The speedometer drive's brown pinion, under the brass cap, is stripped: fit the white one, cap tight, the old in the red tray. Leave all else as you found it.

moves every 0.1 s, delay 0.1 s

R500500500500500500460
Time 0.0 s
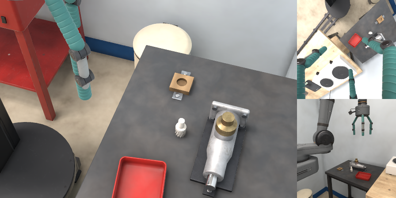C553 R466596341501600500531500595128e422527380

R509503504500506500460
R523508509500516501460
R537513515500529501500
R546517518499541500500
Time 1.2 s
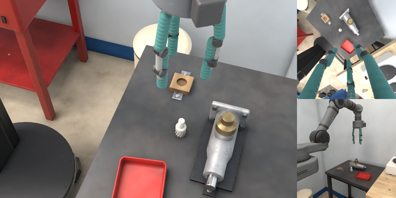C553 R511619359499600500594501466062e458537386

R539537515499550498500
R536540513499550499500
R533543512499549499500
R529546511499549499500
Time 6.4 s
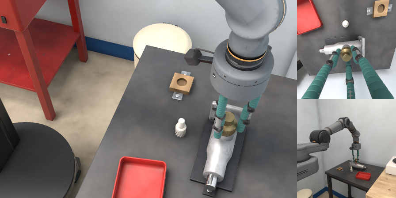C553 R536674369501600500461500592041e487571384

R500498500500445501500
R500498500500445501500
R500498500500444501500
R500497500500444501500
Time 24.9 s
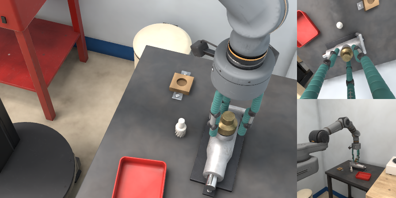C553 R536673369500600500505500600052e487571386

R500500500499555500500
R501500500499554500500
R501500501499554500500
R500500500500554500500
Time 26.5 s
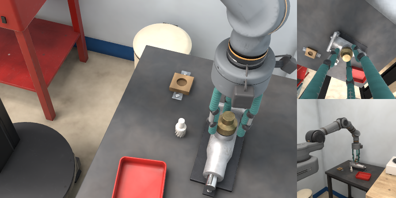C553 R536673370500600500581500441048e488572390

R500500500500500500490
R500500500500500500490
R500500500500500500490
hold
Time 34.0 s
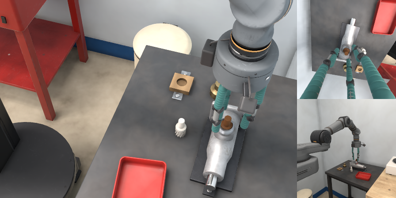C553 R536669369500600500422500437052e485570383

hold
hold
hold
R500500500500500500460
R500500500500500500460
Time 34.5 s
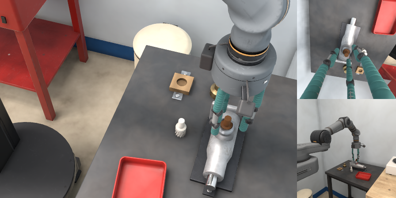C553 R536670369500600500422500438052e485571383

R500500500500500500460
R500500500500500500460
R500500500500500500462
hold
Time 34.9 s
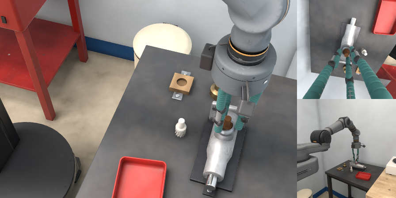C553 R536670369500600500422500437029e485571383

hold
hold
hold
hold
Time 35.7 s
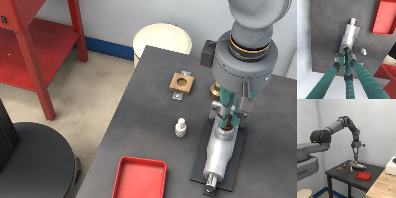C553 R536666369500600500422500438012e484568383

R471483483500502500500
R461495477
R455503474
R454507474500501501500
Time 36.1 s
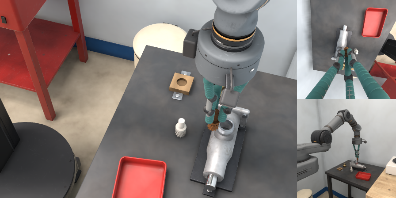C553 R526658363501600500420500439012e475557379

R454508474500502501500
R454509474500502501500
R455513474501502500500
R458521476
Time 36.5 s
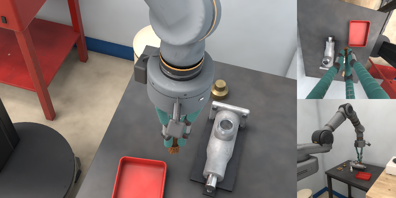C553 R506662352500600500419500441012e464550371

R465528480500501501500
R478532488
R490528495
R497515499
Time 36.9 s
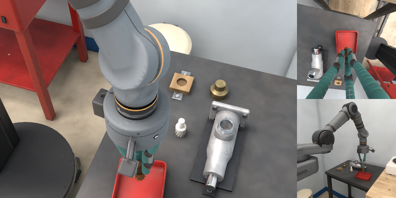C553 R491673343500600500418500442012e460553362

hold
hold
R500500500
R500505500
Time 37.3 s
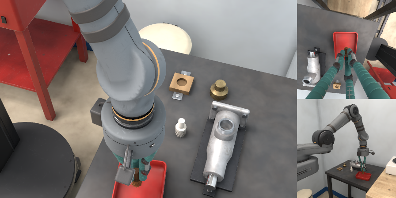C553 R490676343500600500418500442012e461555361

R500516500
R500522500
R501520499
R500513499
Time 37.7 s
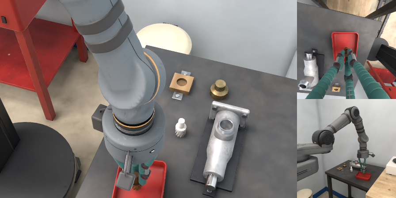C553 R490682343499600500418500442012e463559359

hold
R499501501
hold
hold
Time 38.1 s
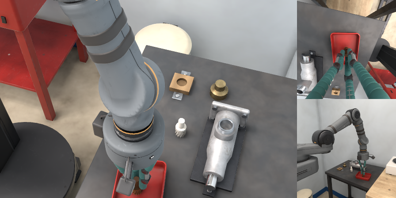C553 R490685343500600500418500442012e464561358

R500501500500500500523
hold
hold
hold
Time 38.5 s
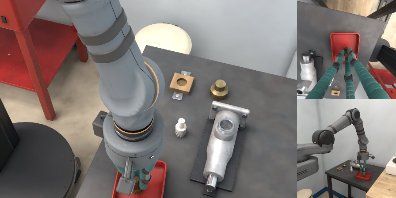C553 R490686343500600499418499442018e465561359

R500499500
hold
R501495500
R501483501
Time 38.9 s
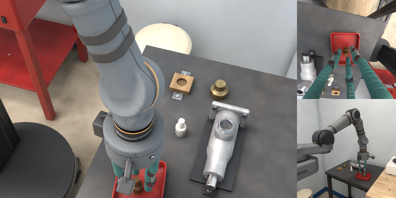C553 R490685343500600499418500442036e464561359

R504474505500499500500
R511473516
R518480528500498500500
R524488537
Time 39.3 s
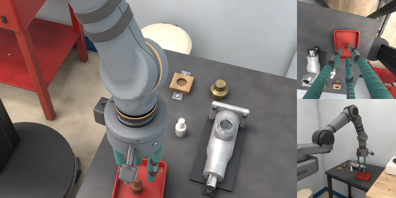C553 R492676346500600499419500442036e462555363

R527494541501498501500
R528497541501498500500
R528499541500498500500
R528503541500498500500
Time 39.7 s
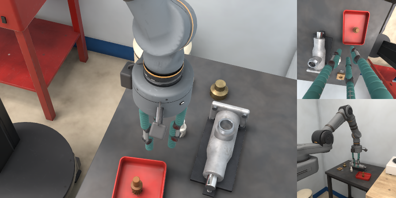C553 R503673362500600500420500439036e469553375

R525508537500498500500
R517515525
R509516514
R503509505
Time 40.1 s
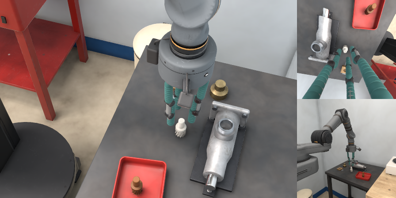C553 R514676378499600499422499437036e477557385

R501502501
hold
hold
R500509499
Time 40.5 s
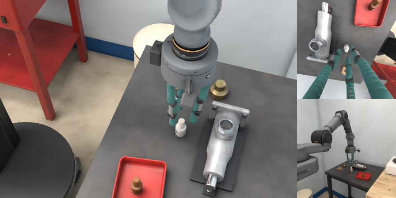C553 R514678379500600500422500438036e478559386

R500518499
R500519499
R500515500
R500508500
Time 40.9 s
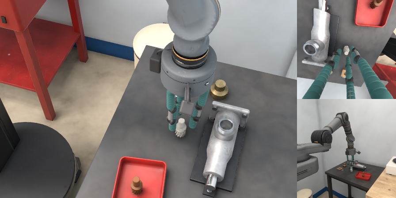C553 R515684379500600500422500438036e480563385

R500503500
hold
hold
R500500500500500500464
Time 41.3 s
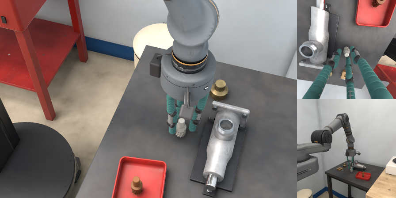C553 R515686379500600500422500438036e481565385

hold
hold
hold
hold
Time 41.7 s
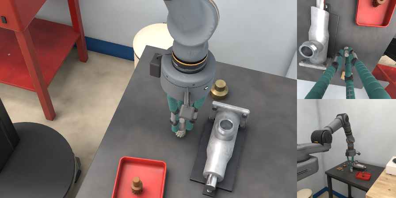C553 R515686379500600500422500438016e481565385

hold
hold
hold
R500497500
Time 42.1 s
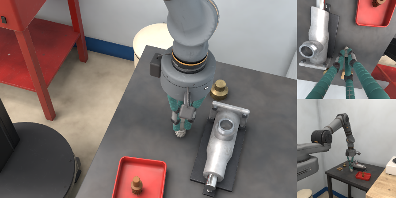C553 R515686379500600500422500438013e481565385

R501484500
R502468499
R508456496
R515453493
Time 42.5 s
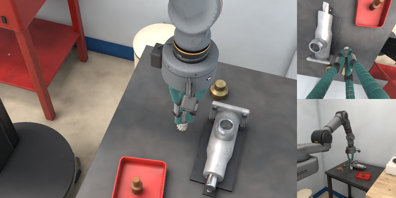C553 R515677378500600500422500437012e479560386

R526458489
R536466486
R541478483
R539490484
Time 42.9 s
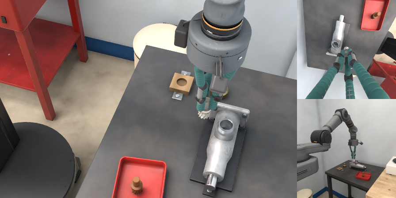C553 R527660373500600500422500437012e477556385

R526504489
R512513495
R504510499
R501503500
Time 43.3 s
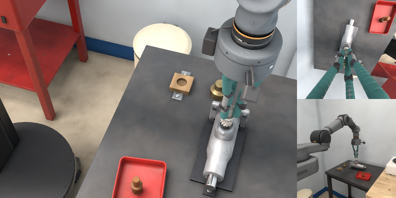C553 R536662369499600500422500437012e484566384

R500500500500501500500
hold
R500501500500500500500
hold
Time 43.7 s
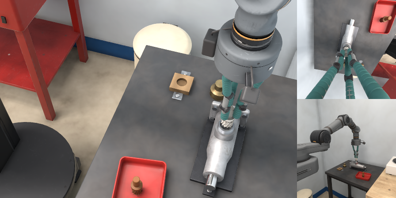C553 R536662369500600500421500438012e484566384

hold
hold
R500502500
R500504500
R500506500
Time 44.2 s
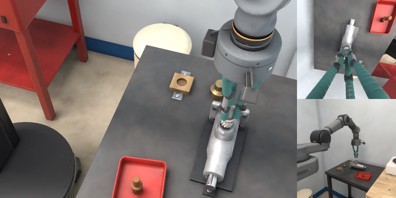C553 R536663370500600500422500438012e484567384

R501506500
R500506500
R500506500
R500506500
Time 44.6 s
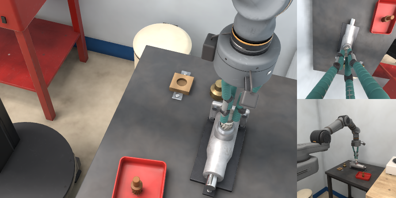C553 R536665370500600500422500438012e484568384

R500505500
R500505500
R500506500
R500506500
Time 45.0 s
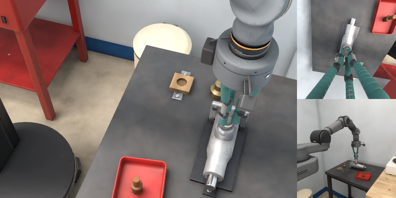C553 R536668370500600500422500438012e485569384

R500506500
R500505500
R500505500
hold
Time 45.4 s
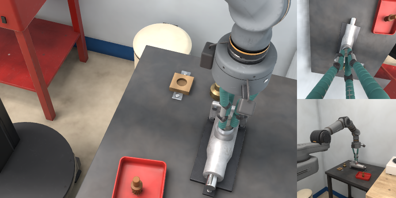C553 R536670370500600500422500438012e485570384

hold
R500501500500500500540
R500501500500500500540
R500501500500500500540
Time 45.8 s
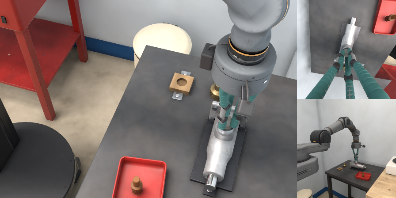C553 R536671370500600500422500438013e486571383

R500500500500500500540
R500500500500500500534
hold
hold
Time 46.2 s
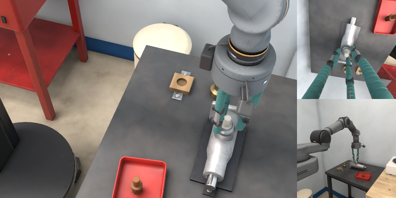C553 R536671370500600500422500438044e486571383

hold
R500498500
R500487500
R500476503
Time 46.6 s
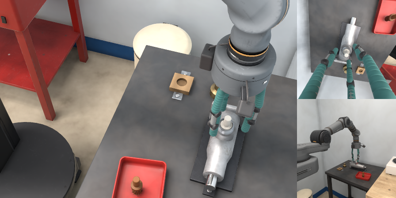C553 R536671370500600500422500438060e486571383

R501477515
R502487529
R504498541
R505506547
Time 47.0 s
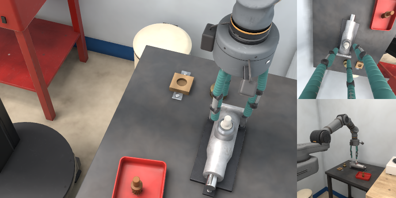C553 R537663376500600500422500438060e484565388

R503512549
R503516548
R503523543
R503530537500499500500
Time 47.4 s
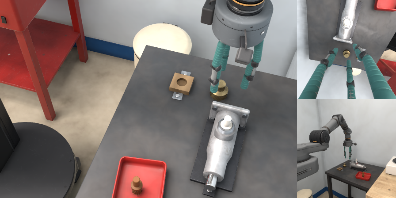C553 R538667396500600500422500438060e487565400

R502533524
R501530512
R500518503
R500506500
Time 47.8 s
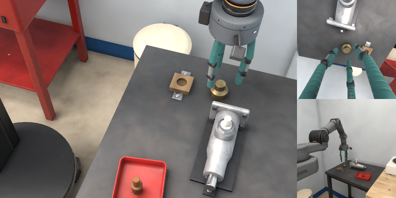C553 R539680407499600500422499437060e491573407

hold
hold
R501514500
R501527501
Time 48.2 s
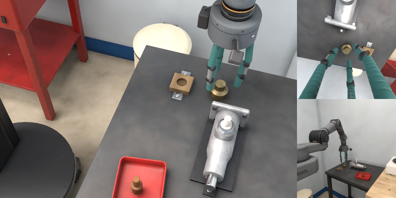C553 R539682407500600500422500437060e492573407

R500530501
R500523500
R499513500
hold
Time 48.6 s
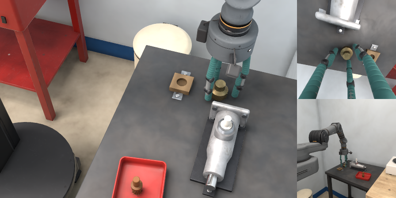C553 R539693408499600500422500437060e494582407

R501500500
hold
hold
R499500500500500500460
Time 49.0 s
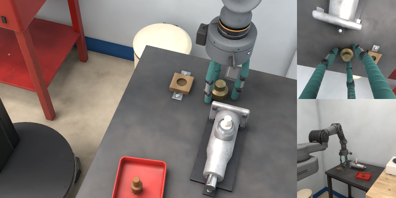C553 R540694408500600500422500437060e494582407

R499500500500500500460
R500500500500500500460
R500500500500500500460
R500500500500500500460
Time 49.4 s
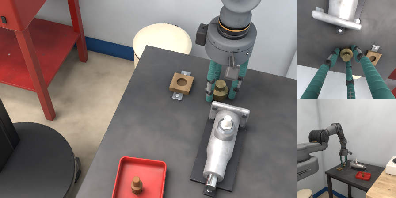C553 R539694408500600500422500437045e494582407

R500500500500500500460
R500500500500500500490
R500500500500500500490
R500498500500500500490
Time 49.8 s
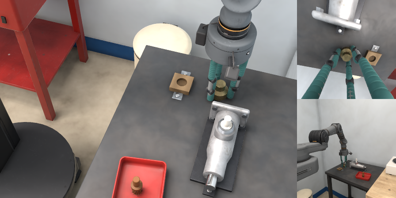C553 R539694408500600500422500437041e494582407

R500485499
R500469497
R499457490
R499454482
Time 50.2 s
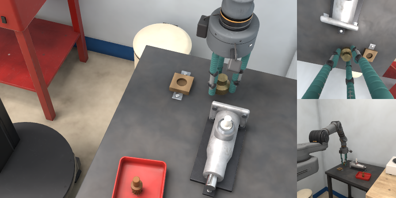C553 R539685407501600500422500437041e493577407

R498458472
R497464463
R496471456
R496477453
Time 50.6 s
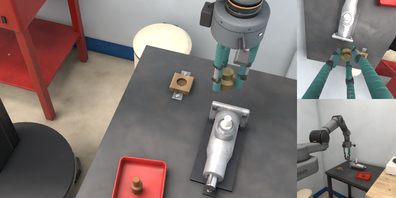C553 R538668394500600500422500437041e488566400

R497483451
R497489453
R497500464
R498512477
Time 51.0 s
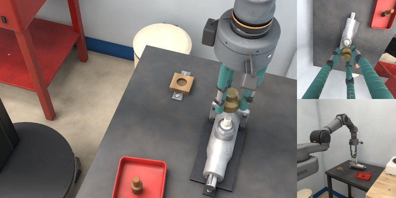C553 R537662374500600500422500437041e484565388

R499519490
R500518498
R501511500
hold
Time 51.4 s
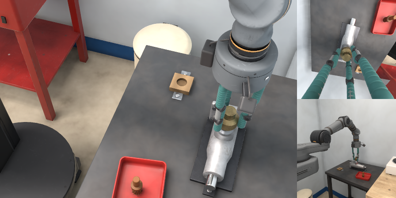C553 R536669369500600500422500437041e485569384

R500499500
hold
R500500501
R500502501
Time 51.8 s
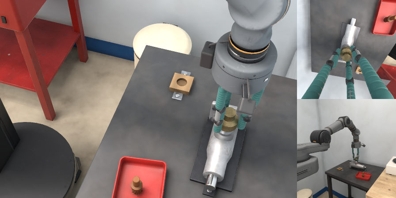C553 R536669369500600500422500437041e485570384

R500504501
R500504501
R500504501
R500504500
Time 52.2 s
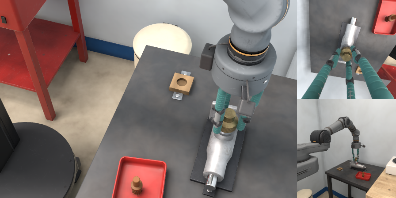C553 R536671370500600500422500437041e486570384

R500505500
R500505500
R500505500
hold
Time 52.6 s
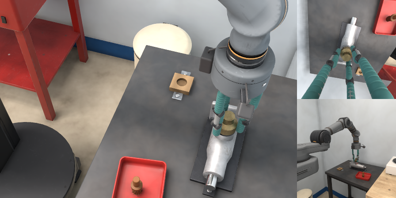C553 R536673370500600500422500437041e486572384

R500500500
hold
hold
hold
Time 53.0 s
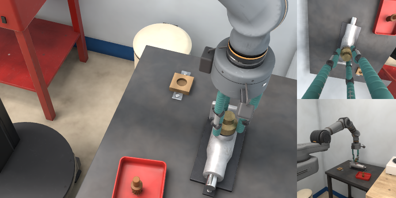C553 R536673370500600500422500437041e486572384

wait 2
R500500500500510500500
R500500500500522500500
R500500500500536500500
R500500500500548500500
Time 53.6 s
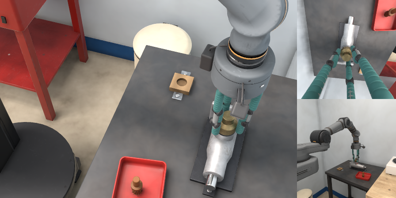C553 R536673370500600500413500450041e486572384

R500500500500553500500
R500500500500554500500
R500500500500555500500
R500500500499555500500
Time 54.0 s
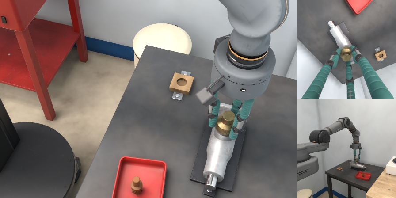C553 R536673369500600500402500522041e487571384

R500500500499554500500
R500500500499554500500
R500500500499554500500
R500500500499555500500
